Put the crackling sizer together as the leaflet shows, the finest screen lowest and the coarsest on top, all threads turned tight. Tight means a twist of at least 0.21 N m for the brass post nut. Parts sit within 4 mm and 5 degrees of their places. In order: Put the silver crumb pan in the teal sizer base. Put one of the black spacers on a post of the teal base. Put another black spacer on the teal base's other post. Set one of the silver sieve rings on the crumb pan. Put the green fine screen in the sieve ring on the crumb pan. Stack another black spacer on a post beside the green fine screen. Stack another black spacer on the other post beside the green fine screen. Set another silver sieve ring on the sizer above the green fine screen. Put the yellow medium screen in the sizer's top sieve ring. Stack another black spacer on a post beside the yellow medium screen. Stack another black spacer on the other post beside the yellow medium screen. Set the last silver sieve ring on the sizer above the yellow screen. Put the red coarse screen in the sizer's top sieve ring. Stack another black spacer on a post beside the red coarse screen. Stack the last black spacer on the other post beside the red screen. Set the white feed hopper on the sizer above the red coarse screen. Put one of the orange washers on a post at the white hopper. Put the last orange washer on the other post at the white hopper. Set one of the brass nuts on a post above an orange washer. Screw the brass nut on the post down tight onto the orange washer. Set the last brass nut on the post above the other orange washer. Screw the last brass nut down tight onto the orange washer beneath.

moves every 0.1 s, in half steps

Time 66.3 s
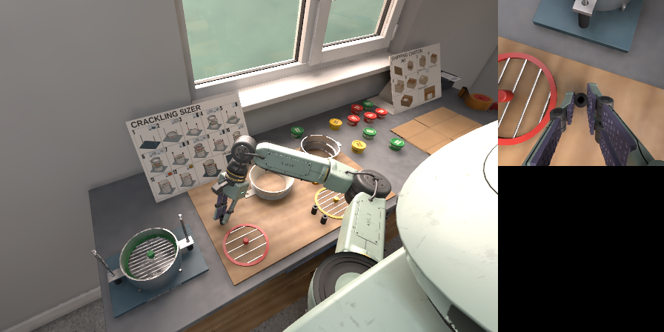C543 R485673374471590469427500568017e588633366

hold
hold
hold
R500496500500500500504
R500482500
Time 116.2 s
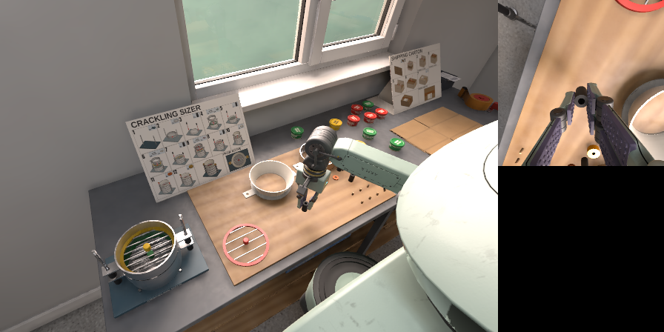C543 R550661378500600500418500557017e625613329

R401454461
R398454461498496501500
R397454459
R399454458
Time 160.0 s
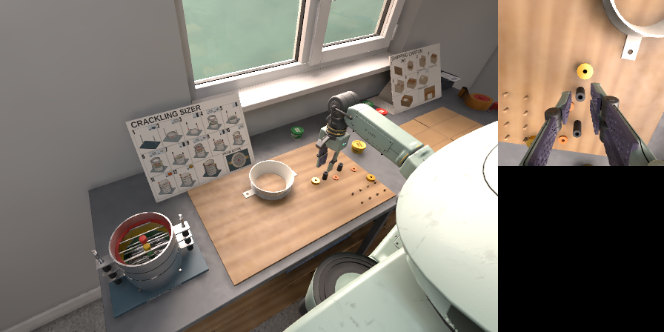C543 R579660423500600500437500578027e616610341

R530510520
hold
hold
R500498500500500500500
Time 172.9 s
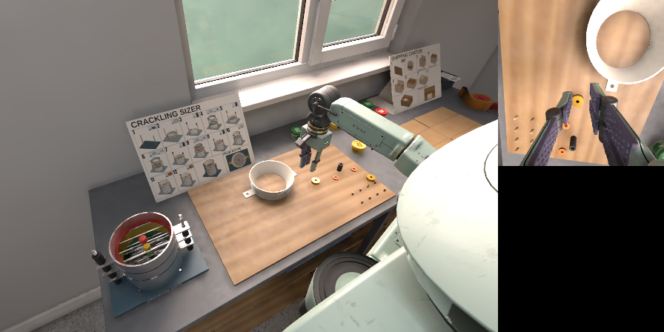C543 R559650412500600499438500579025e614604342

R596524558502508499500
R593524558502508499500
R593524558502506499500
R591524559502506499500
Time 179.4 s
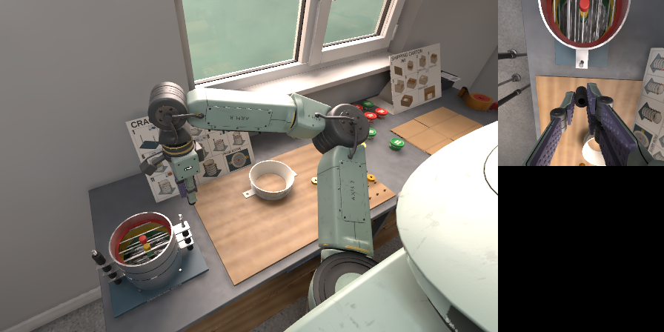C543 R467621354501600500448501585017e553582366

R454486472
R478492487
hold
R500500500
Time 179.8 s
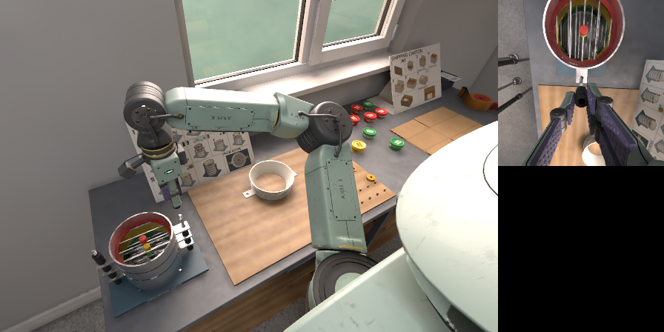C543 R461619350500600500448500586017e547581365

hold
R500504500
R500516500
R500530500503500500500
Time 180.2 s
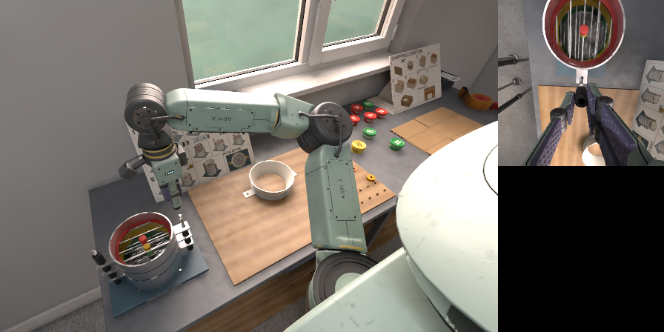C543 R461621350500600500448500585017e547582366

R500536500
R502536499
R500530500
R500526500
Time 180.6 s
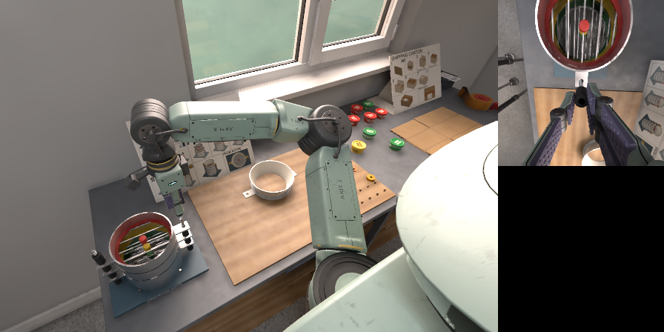C543 R461627350500600501448499585017e548584367

R500528500
R500536500
R500548500
R500552500
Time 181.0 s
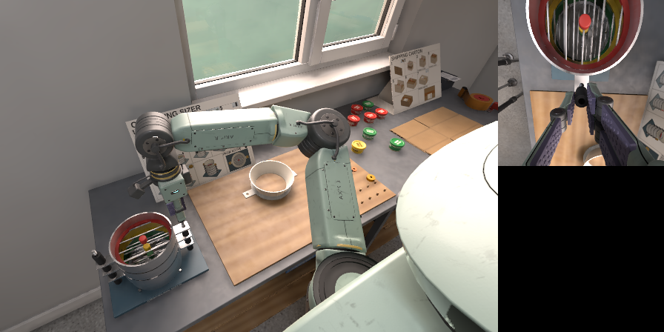C543 R461635349500600501448499585017e548587368

R500544500
R500528500
hold
R500504500
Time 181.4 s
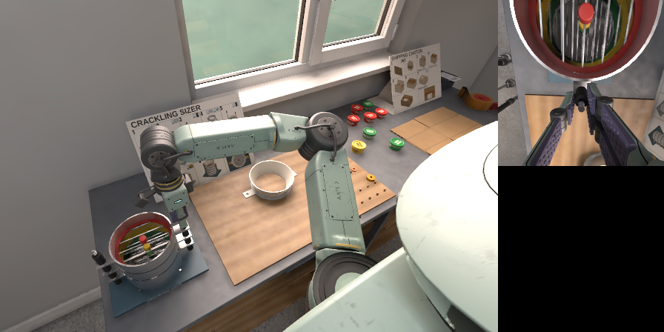C543 R461642350500600501448499585017e548590370

hold
hold
R500500500500500500510
R500500500500500500508
hold
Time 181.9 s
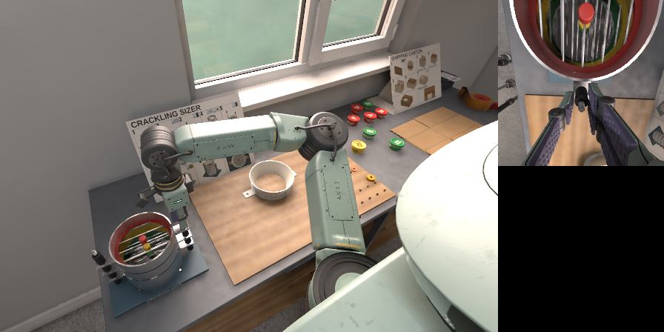C543 R461642350500600501448499585023e548590370

R500500500
hold
hold
R500490500
R500472500
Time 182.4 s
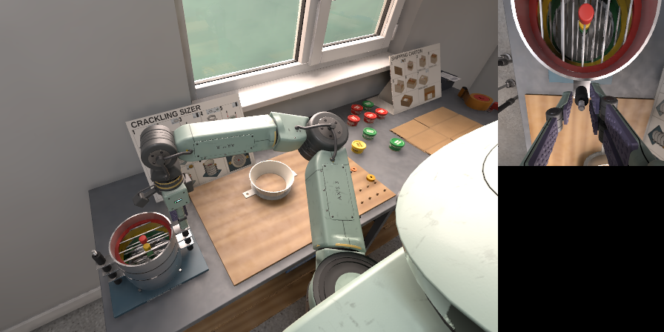C543 R461641350500600501448499585025e548590369

R505452504
R513438508504500502500
R532448519508498504500
R556470531509498506500
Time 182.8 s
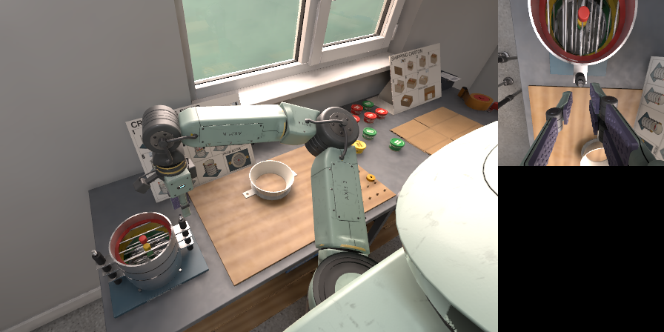C543 R465630352498600505447495585025e552585367

R575498544509500506500
R587520553510500507500
R589534553512500506500
R592540553512500506500
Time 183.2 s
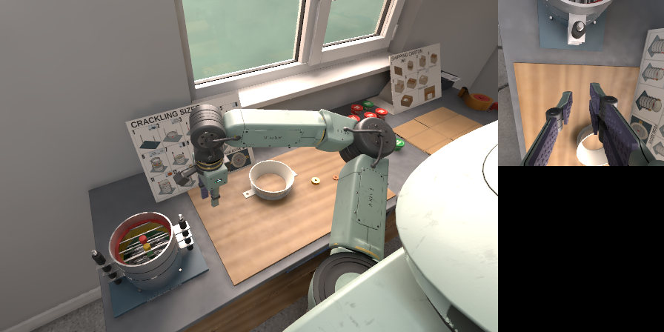C543 R483634363492599513448485584025e573590365

R591540552509498506500
R591540552509498506500
R592542553512500506500
R592542553512500506500
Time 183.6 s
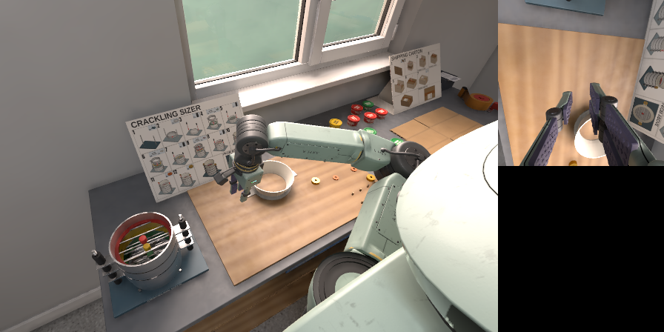C543 R502643374487597520448476582025e596602358

R592540553512500506500
R592540553511500504500
R591540552510500507500
R591542552510500507500
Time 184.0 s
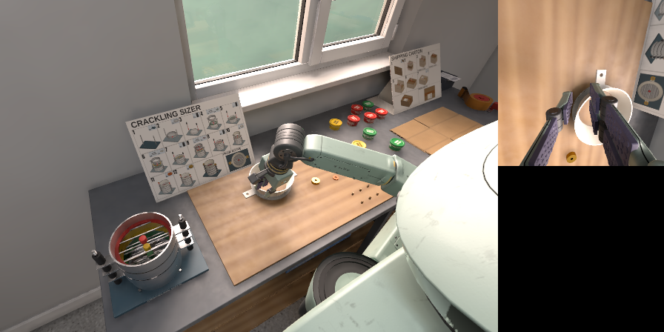C543 R519650384483595526449469580025e614615345

R589540553512500506500
R585538551511500504500
R573532541508500504500
R553522531507500502500
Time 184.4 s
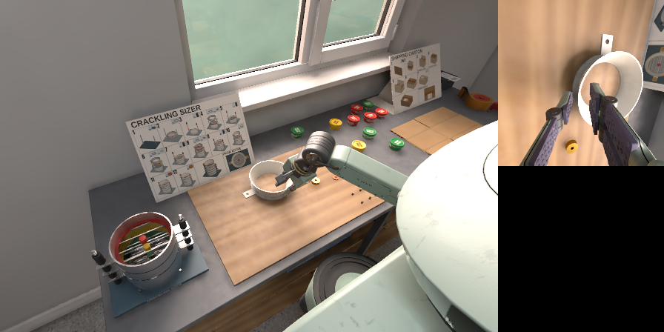C543 R538659395478592533451460577025e625627330

R532514519504500502500
R513506508
hold
R500500500502500499500
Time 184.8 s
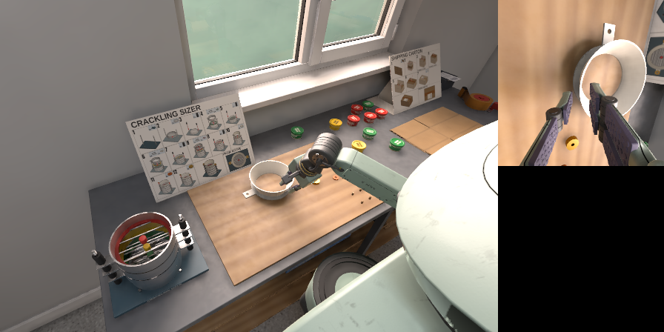C543 R541660396477591534451459577025e627630326

hold
hold
R495516506
R490532513
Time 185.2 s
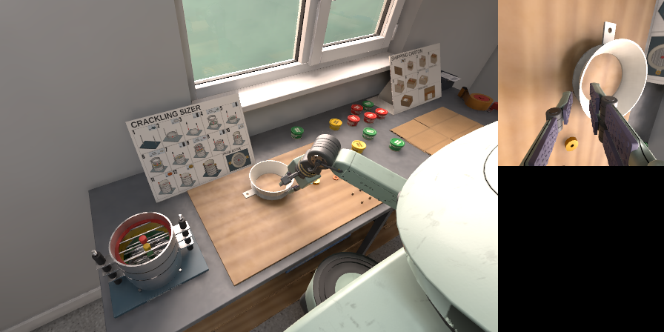C543 R540662397478591535451459576025e627630327

R488544517e491528512
R489546518
R490542517
R492534513
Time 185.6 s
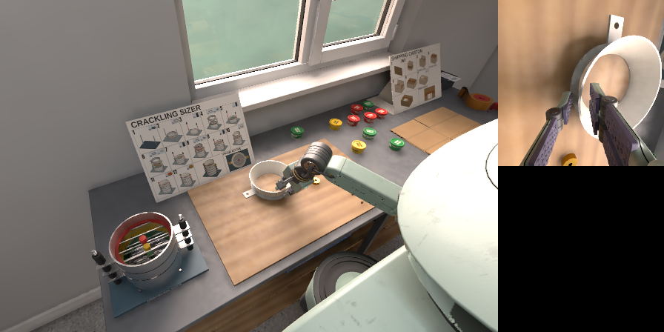C543 R538671401478591535451459577025e625635329

R493520508
R497508502
hold
hold
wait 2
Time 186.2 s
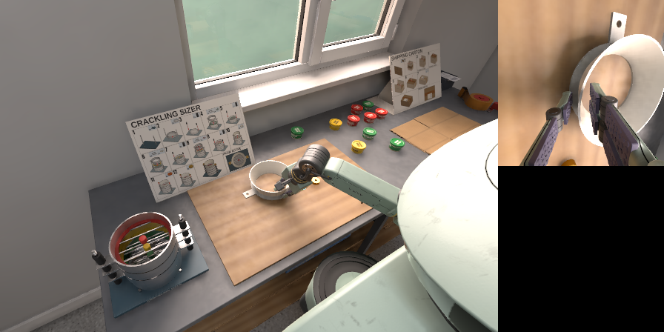C543 R538673401478591535451458576025e624636330

R500500500500500500475
hold
hold
hold
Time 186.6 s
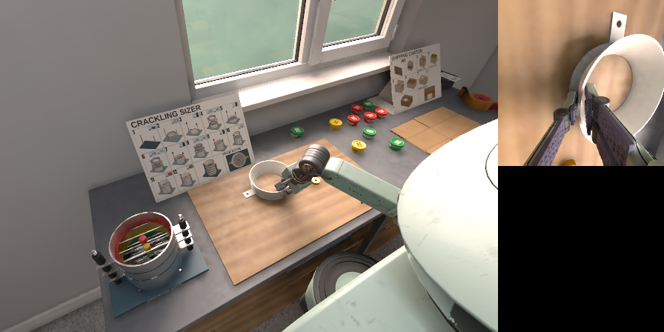C543 R538673401478591535451458576010e624636330

hold
hold
hold
hold
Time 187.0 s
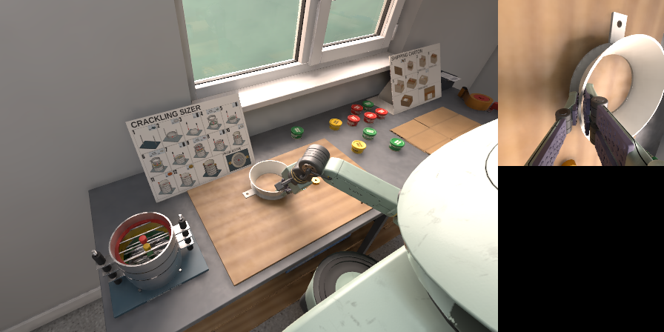C543 R538673401478591535451458576006e624636330

hold
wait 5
R500490500
R500474500
R492462493
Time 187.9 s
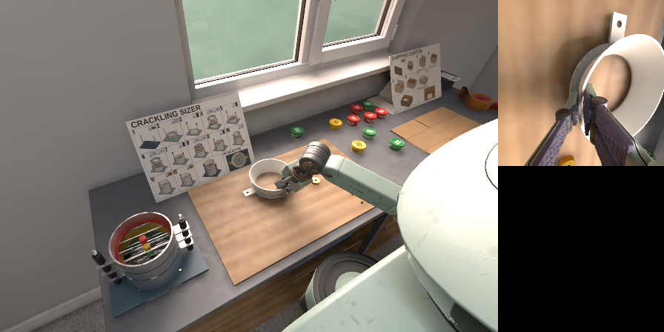C543 R538671401478591535451459577006e624635330

R481462482
R463460468
R448450454
R435442443
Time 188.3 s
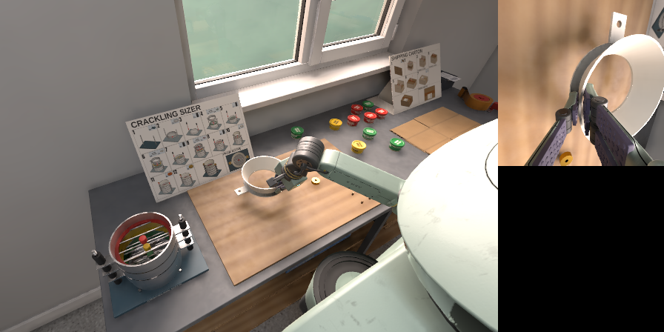C543 R529660394478591535451459577006e622629334

R432442439
R429442438
R430442440
R430440440
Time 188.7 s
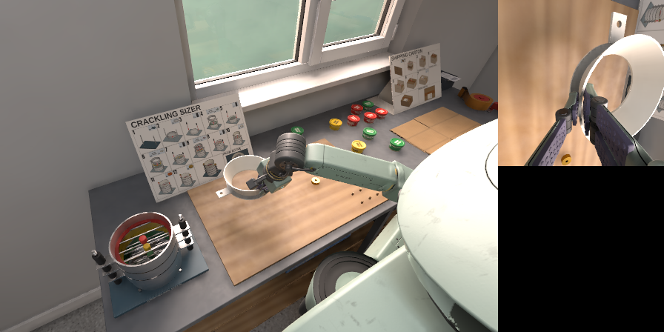C543 R515648381478591535451459577006e615618344

R429438438498502501500e444442552
R429440438
R430442440
R429438438501500502500
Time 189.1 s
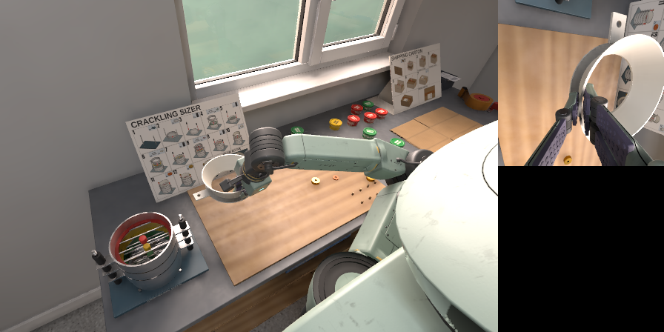C543 R502637369479591535452459577006e602604354

R429440438
R428444437
R427452435
R425460433e406438518
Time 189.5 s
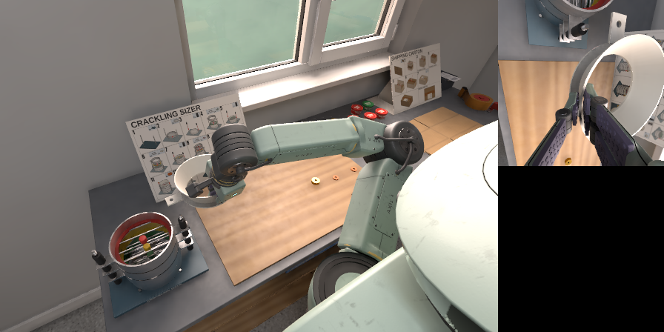C543 R487625356479591535452459577006e585588359

R421470431e389464528
R419480428e379474528
R417492429e371486524
R419498428e374486512
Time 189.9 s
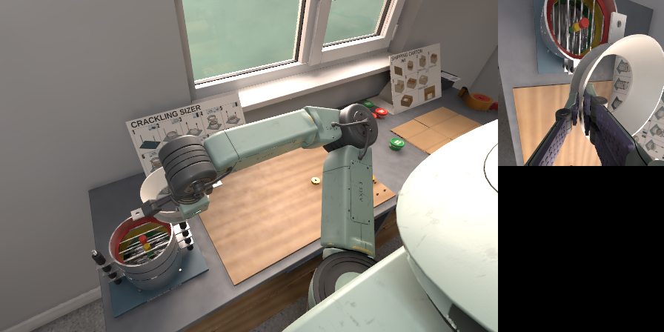C543 R468621339479591535452459577006e560581364

R417504425e365496506
R419506428501500502500e375492493
R427512435e392492486
R441518447e407510489
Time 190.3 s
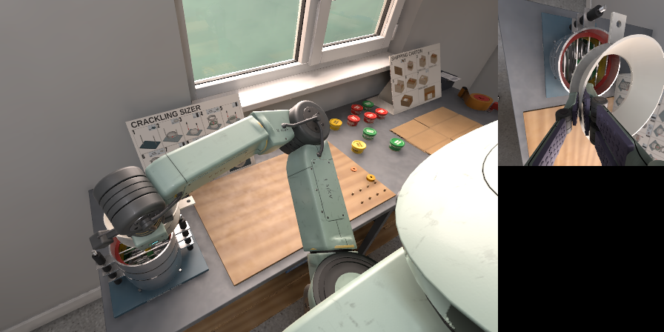C543 R452623325479591536452459577006e534579363

R458522464500500503500e432524499
R478520481
R491510492
hold
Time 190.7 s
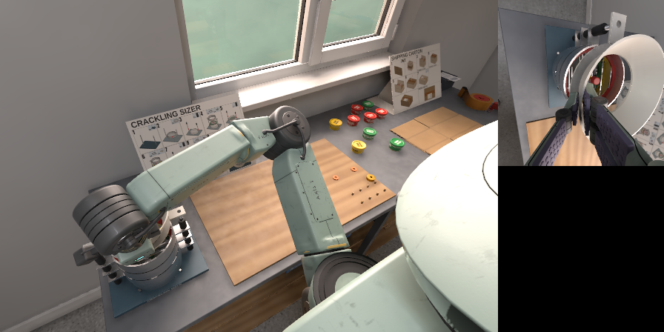C543 R447626321478591535453458578006e524582363

hold
hold
R500502500503502500500
R499504498
R499510498503502500500
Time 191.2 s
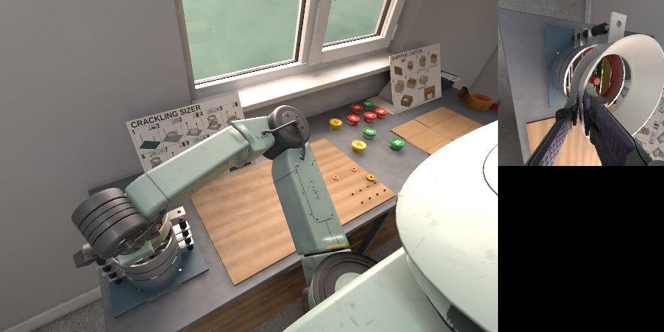C543 R447627321479591536453458578006e524582362

R500518500
R500526500
R500530500
R500528500
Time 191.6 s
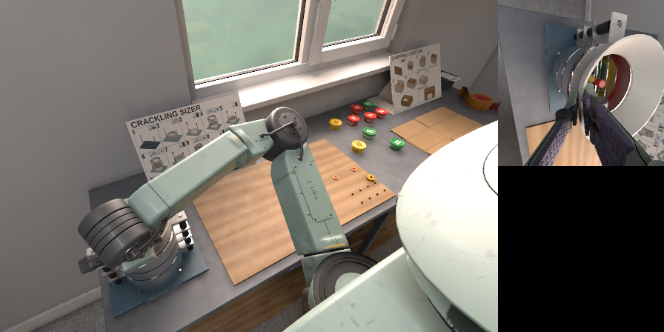C543 R447633321479590537454457578006e523583363

R500522500
hold
hold
hold
R498490501
